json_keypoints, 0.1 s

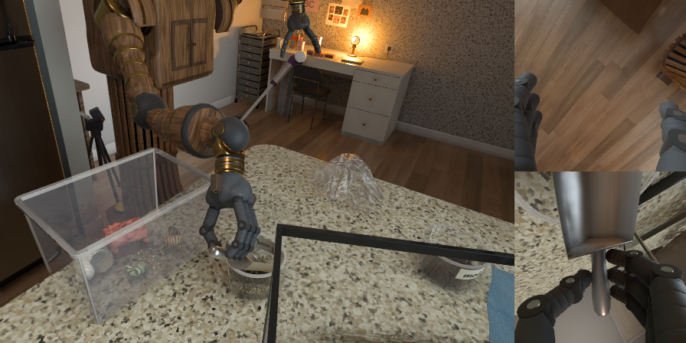R 763 -612 138, 44 -62 -65, 89 22 39, 16, tips 0 -18 145, 23 15 146, 0 16 146, -23 17 147. L 426 372 310, 25 -5 -97, -80 -57 -18, 126, tips 0 76 145, 23 -74 147, 0 -74 147, -23 -74 147. Camera 1024 -1009 585, -41 76 -50, 85 52 8
{"right": {"points": [710.7, -537.4, 215.3, 747.5, -616.3, 130.7, 779.4, -608.4, 144.8], "thumb": [0.0, -17.8, 144.8], "index": [23.0, 15.2, 146.1], "middle": [0.0, 15.6, 146.3], "ring": [-23.0, 17.2, 146.6]}, "left": {"points": [395.4, 377.6, 426.0, 367.1, 330.0, 296.9, 484.4, 413.0, 323.3], "thumb": [0.0, 75.8, 144.9], "index": [23.0, -74.1, 146.5], "middle": [0.0, -74.1, 146.5], "ring": [-23.0, -74.1, 146.5]}}

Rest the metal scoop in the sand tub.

{"right": {"points": [709.7, -538.3, 215.9, 743.9, -617.8, 130.2, 781.1, -608.5, 146.6], "thumb": [0.0, -20.8, 144.8], "index": [23.0, 19.2, 146.1], "middle": [0.0, 19.6, 146.3], "ring": [-23.0, 21.2, 146.7]}, "left": {"points": [395.5, 377.3, 426.2, 367.2, 329.7, 297.1, 484.6, 412.7, 323.5]}}
